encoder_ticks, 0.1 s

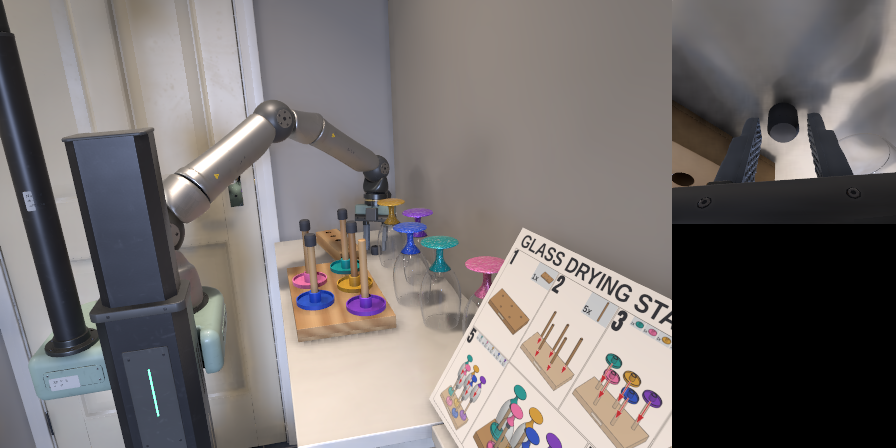R joints 51 57 -11 68 4 67 -28, 364 -525 24, -17 11 -98, -52 -85 0, 37. Torso joints 481. Base. Camera -923 -211 489, 95 -15 -28, -18 -98 -8
2627,2692,1927,2816,2098,2808,1728,37,481,0,0,2048

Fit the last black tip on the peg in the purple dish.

2627,2698,1927,2818,2098,2799,1729,37,481,0,0,2048
